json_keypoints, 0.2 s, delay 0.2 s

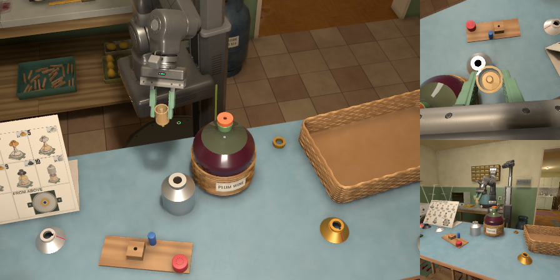R 166 453 312, 29 48 -83, 87 -50 1, 34. Base. Camera 375 1258 1230, -25 -57 -78, -92 39 1
{"arm": {"points": [131.5, 394.6, 411.0, 142.3, 466.3, 311.6, 189.2, 439.1, 311.9]}, "base": [0.0, 0.0, 0.000]}

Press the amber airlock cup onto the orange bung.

{"arm": {"points": [52.0, 365.9, 428.3, 51.5, 436.2, 328.5, 93.5, 422.5, 328.5]}}
